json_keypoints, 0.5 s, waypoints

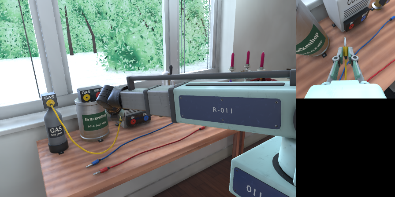R 163 -725 911, -42 -60 -68, -82 57 0, 13. Base. Camera 502 115 1269, -49 -82 -29, -85 52 -5
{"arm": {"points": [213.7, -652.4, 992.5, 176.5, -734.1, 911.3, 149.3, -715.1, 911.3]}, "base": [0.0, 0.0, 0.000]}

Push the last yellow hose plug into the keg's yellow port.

{"arm": {"points": [272.0, -630.2, 1082.1, 275.9, -719.4, 1001.2, 255.7, -718.1, 1001.3]}}
